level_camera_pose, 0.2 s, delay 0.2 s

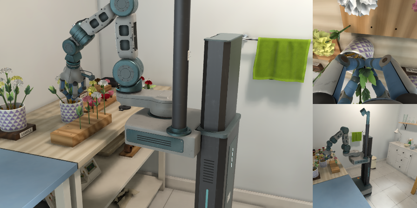R -387 440 1475, -16 94 31, -91 -2 -41, 8, tips 0 -13 156, 13 0 158, 0 14 157, -14 0 157. Base. Camera 1385, 0 31 95, 100 -1 0
R403610619484594531409498459008t500500500i500500500m500500500r500500500 B500500500

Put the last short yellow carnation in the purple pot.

R405600614484594531409498458052t500477501i522500500m500521500r479500501
